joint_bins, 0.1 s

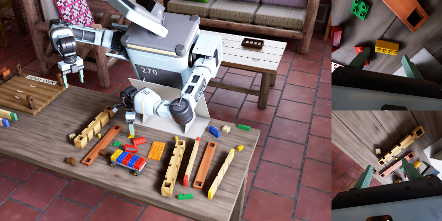R joints 148 69 -108 123 107 -97 -10, 385 -336 310, 1 -2 -100, -88 47 -2, 75. L joints 91 2 -96 106 67 -89 41, 307 -68 50, 0 0 -100, -90 -44 0, 82. Torso joints 443. Base. Camera 1609 740 1244, -74 -34 -58, -41 91 -2

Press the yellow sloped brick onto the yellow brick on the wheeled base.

128 128 128 128 128 128 128 173 126 128 127 126 126 130 129 191 128 128 128 128
